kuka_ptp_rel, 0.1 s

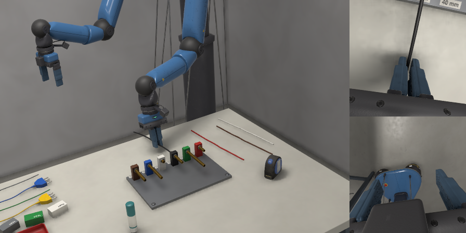R joints -1 25 87 0 -112 1, 577 -208 1046, 0 0 -100, 0 -100 0, 94. L joints 8 9 80 -11 -84 -117, 503 322 884, 7 21 -98, 95 -32 0, 9. Torso joints 831. Base. Camera 1484 1404 1731, -63 -63 -45, -68 73 -8

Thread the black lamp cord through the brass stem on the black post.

L: GRIP(0.2)
